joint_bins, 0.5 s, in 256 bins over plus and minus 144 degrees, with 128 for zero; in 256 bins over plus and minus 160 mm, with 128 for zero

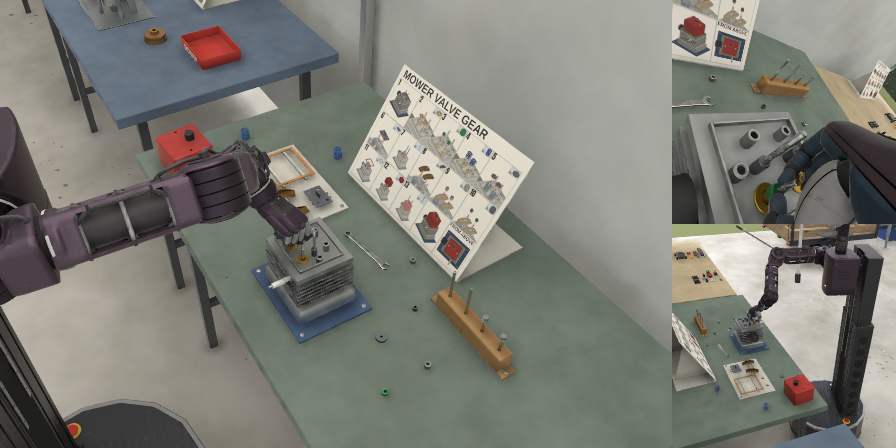R joints 95 -5 -124 83 70 -81 135, 516 53 144, 1 0 -100, 76 -65 1, 3, tips 14 27 91, 15 46 93, 6 38 53, -8 36 47, -18 35 43. Torso joints 735. Base. Camera 349 -833 1080, 20 68 -70, 96 -27 1

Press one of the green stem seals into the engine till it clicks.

128 128 128 128 128 128 128 37 126 110 136 124 148 137 128 127 129 128 128 129 128 128 128 128 128 128 128
